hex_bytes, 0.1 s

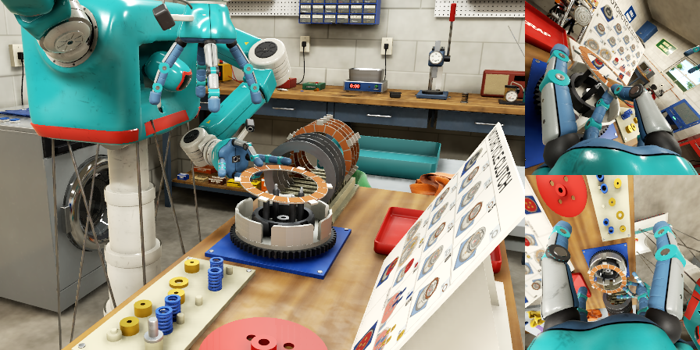R -78 92 719, -1 100 0, -24 -1 97, 126, tips 0 -73 123, 72 0 123, 0 72 123, -72 0 123. L -4 257 949, 63 0 -77, 0 -100 0, 0, tips 0 6 122, 76 0 122, 0 -4 122, -85 0 118. Base. Camera 1242, 0 28 96, 100 -2 0

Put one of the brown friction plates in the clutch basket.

8008008008008008000008008008008008008008008008008008008007F179F7F58248307F8FFF800800800800800800800800800800800800800800800
